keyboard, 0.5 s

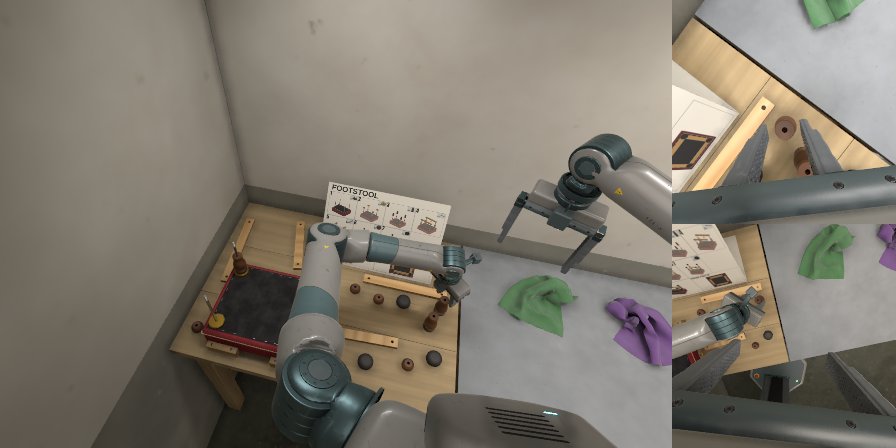R 450 660 488, 0 100 0, 82 0 -57, 128. L 384 1074 606, 22 97 14, 52 0 -85, 48. Base. Camera 1176, 2 76 64, 100 -3 0

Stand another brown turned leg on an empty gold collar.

L> f16
